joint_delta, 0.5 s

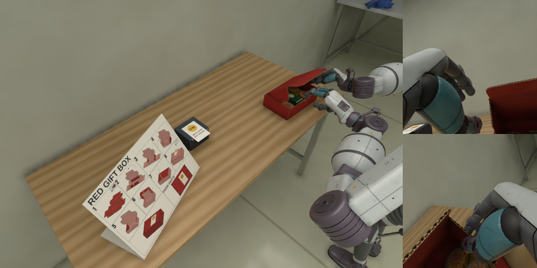R joints 52 42 -71 124 -25 -92 161, 638 -111 894, 80 36 -48, 40 -92 -2, 0, tips 23 51 151, 30 73 154, 6 70 154. L joints 39 55 -74 140 -62 -81 109, 509 130 973, 84 -16 -52, -54 -28 -79, 40, tips 21 -28 153, 30 -88 155, 6 -88 154. Torso joints 499. Base. Camera 144 1055 1697, 54 -43 -72, -65 -76 -4

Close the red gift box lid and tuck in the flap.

R501501501499504504500500t503518492i499488496m500494498 L547505460521485562337501t500500500i500500500m500499500 B500500500
